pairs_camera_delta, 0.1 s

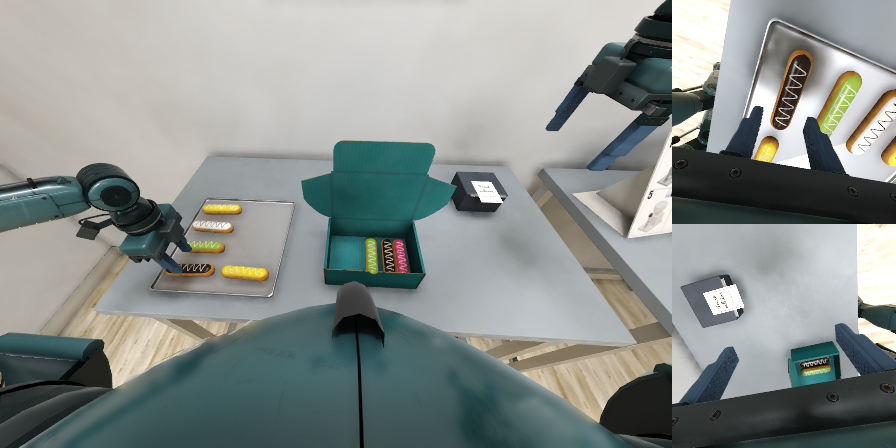R 401 -138 374, 0 64 77, -7 77 -64, 110. L -355 77 511, 1 65 76, -7 -76 65, 46. Base. Head 4 50. Camera 522, 0 -64 -77

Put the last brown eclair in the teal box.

R: position x=+0 y=+0 z=+0 | L: position x=-5 y=+1 z=+1 rotation rx=+0.0 ry=+0.6 rz=+0.8 | base forward=+0 left=+0 turn_left=+0.0
